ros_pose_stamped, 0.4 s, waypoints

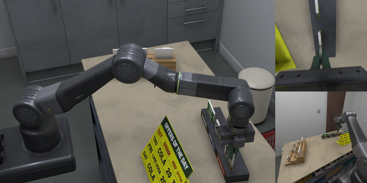R 697 -365 96, 0 0 -100, 99 -15 0, 5. Base. Camera 195 -1114 1047, 18 77 -62, 96 -26 -4
pose: {position: {x: 0.6975, y: -0.3646, z: 0.0963}, orientation: {x: -0.759, y: -0.651, z: -0.002, w: 0.001}}
gripper: {position: 0.0053}
base: {forward: 0.0000, left: 0.0000, turn_left: 0.000}

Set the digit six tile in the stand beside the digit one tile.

pose: {position: {x: 0.6980, y: -0.3649, z: 0.0723}, orientation: {x: -0.759, y: -0.651, z: -0.002, w: 0.000}}
gripper: {position: 0.0003}
base: {forward: -0.0001, left: 0.0000, turn_left: 0.000}
